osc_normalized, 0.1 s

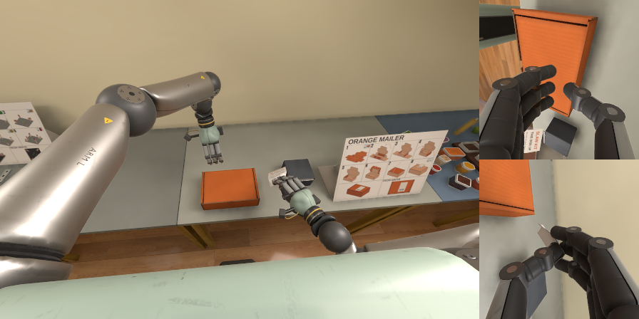R 417 -184 196, 89 37 -28, 30 0 95, 0, tips 0 -5 142, 23 -1 144, 0 7 147, -23 -1 143. L 559 55 171, -42 -12 -90, 91 1 -42, 10, tips 0 15 145, 23 -13 147, 0 -13 147, -23 -13 146. Base. Head -5 54. Camera 128 -12 761, 58 -4 -81, -8 -100 0

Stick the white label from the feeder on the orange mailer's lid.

[0.021, 0.152, -0.006, 0.002, -0.001, 0.014, 1.00, 0.000, 0.000, 0.000, 0.000, 0.000, 0.000, 0.000, 0.000, 0.000, 0.000, 0.000, 0.000, 0.002, 0.002, 0.001, 0.000, 0.000, 0.000, 0.84, 0.000, 0.000, 0.000, 0.000, 0.000, 0.000, 0.000, 0.000, 0.000, 0.000, 0.000, 0.000, 0.000, 0.000, 0.000, 0.000, 0.000]
